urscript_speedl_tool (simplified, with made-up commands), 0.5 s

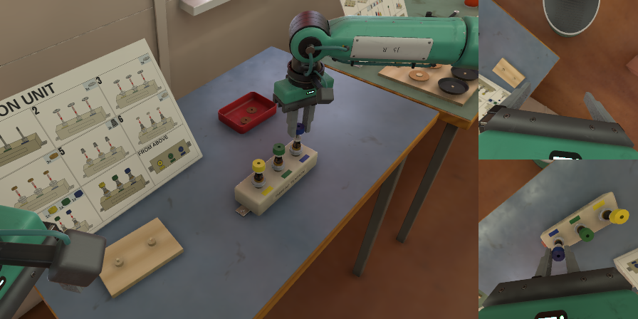R 113 517 634, -1 100 1, -91 0 -42, 25. L -187 329 122, 0 100 0, -24 0 -97, 110. Base. Camera 636, -2 69 72, 100 3 0

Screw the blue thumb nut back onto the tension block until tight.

right: speedl(in_tool([0.001, 0.000, 0.024, 0.00, 0.00, 0.00]), a=5)
right: rq_move(215)
left: speedl(in_tool([0.000, 0.000, 0.000, 0.00, 0.00, 0.00]), a=5)
left: rq_move(0)
set_base([0.000, 0.000, 0.000])
